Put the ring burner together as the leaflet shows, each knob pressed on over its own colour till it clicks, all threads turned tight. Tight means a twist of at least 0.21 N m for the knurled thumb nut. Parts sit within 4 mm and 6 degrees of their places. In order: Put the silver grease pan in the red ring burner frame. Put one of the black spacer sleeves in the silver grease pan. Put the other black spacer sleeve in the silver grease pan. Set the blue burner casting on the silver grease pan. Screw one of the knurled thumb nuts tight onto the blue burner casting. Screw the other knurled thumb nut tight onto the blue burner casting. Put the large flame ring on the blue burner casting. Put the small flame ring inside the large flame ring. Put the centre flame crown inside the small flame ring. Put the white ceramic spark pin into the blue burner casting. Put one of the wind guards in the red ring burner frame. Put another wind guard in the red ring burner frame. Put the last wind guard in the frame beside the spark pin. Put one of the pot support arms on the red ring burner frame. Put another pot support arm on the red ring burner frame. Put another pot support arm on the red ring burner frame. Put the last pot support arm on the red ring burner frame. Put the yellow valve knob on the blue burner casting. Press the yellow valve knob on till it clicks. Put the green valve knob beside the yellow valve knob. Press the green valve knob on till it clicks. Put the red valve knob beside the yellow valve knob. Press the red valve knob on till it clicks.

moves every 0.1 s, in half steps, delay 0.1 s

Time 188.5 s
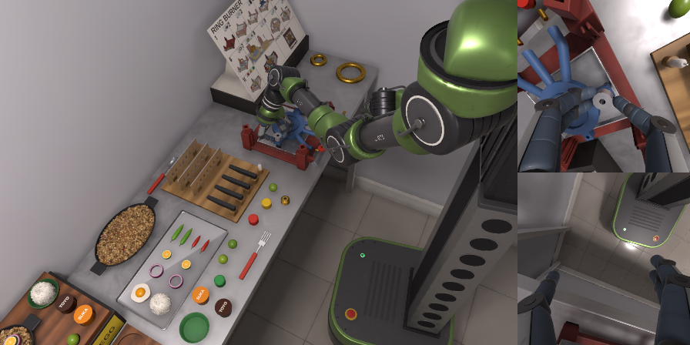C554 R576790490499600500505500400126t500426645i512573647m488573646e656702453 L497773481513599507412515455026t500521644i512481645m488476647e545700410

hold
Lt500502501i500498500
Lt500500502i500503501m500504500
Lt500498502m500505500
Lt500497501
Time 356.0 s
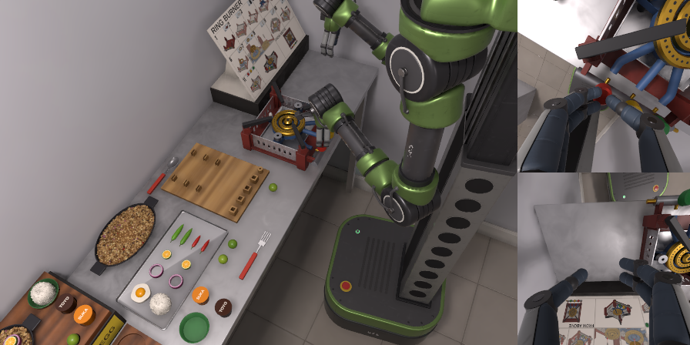C554 R546739549496600503458501409044t500468645i512530646m488530647e608718491 L533766468499600495503505600006t500511645i512488646m488489645e575718379

Lt500497499i500501500m500501500
Lt500495498i500503500m500502500
R497502503 L497502503500500500500m500503500
L496500502t500496499
hold
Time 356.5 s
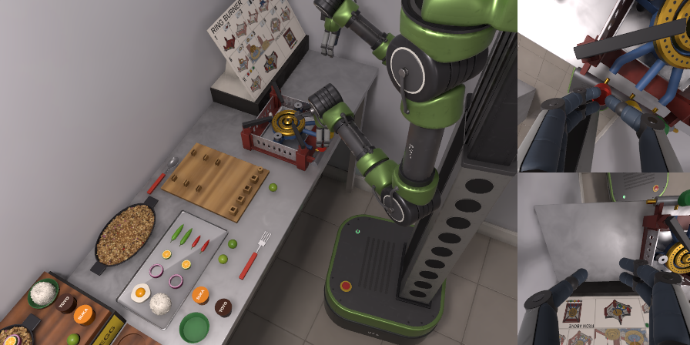C554 R546740549496600503458501409044t500468645i512530646m488530647e609718491 L533766469499600495503505600006t500510644i512488645m488488645e575718380

hold
hold
hold
hold
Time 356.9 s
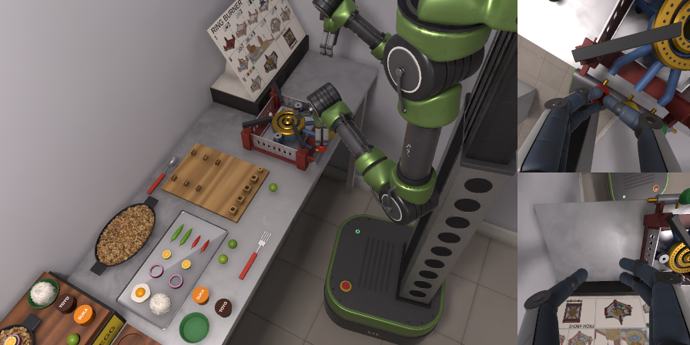C554 R546740549497600503458501409044t500468645i512530646m488530647e608718491 L532766469499600495503505600000t500508644i512490645m488491645e575718380

hold
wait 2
L505494496
L508484492499500498500t500505501i500496501m500495501
L508468492t500516502i500486501m500486502
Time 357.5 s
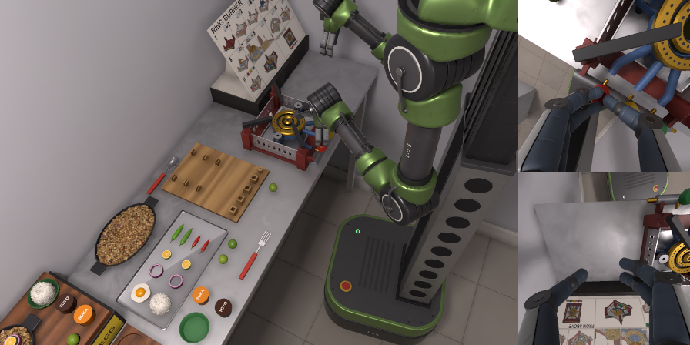C554 R546740549497600503458501409044t500468645i512530646m488530647e608718491 L533766469499600495503505600000t500507644i512491645m488491645e575718379

L508448494t500522502i500480501m500480502
L519422494t500519501m500483501
L531398492
L543382489
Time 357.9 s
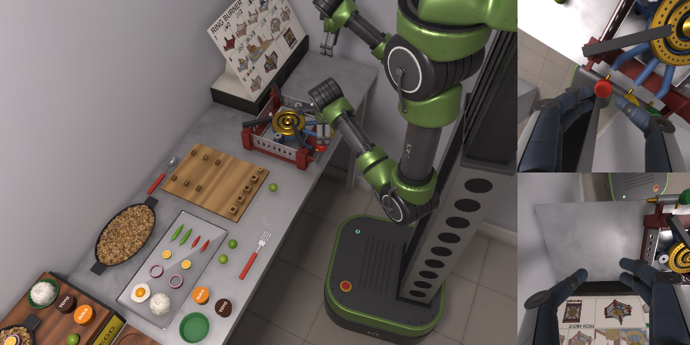C554 R546740549497600503458501409044t500468645i512530646m488530647e608718491 L534757468500600495503505600038t500528646i512473647m488473647e575718379

L549382487i500498500
L540412488
L529450490500500500500
hold
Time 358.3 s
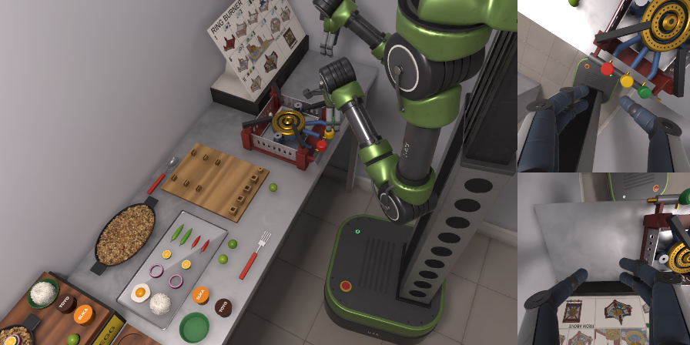C554 R546740549497600503458501409044t500468645i512530646m488530647e608718491 L541740466500600495503505600044t500531646i512470647m488470647e574718380

hold
hold
hold
hold
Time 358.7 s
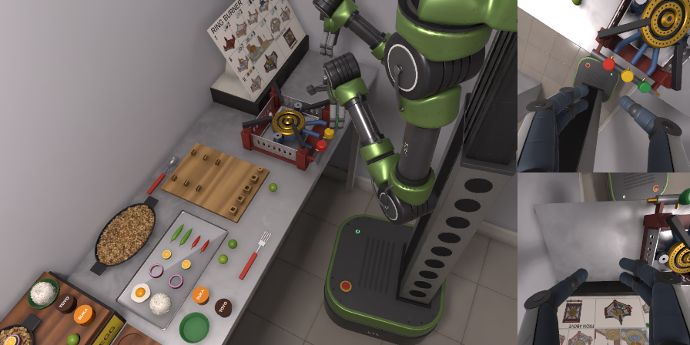C554 R546740549497600503458501409044t500468645i512530646m488530647e608718491 L542739466500600495503505600044t500531646i512470647m488470647e574718380

hold
hold
hold
hold
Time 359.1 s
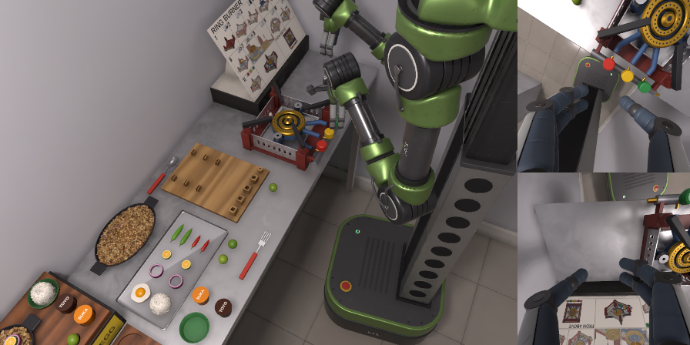C554 R546740549497600503458501409044t500468645i512530646m488530647e608718491 L542739466500600495503505600044t500531646i512470647m488470647e574718380

hold
hold
hold
hold
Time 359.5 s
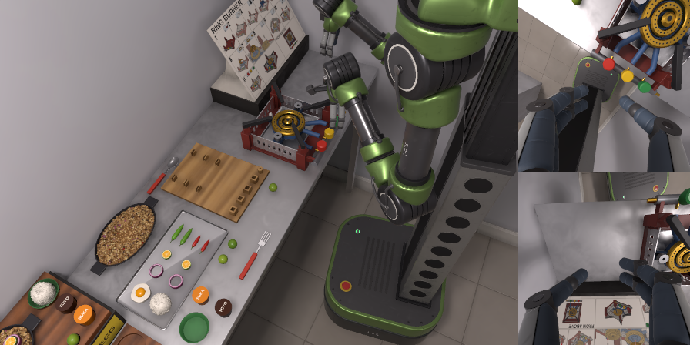C554 R546740549497600503458501409044t500468645i512530646m488530647e608718491 L542739466500600495503505600044t500531646i512470647m488470647e574718380

done
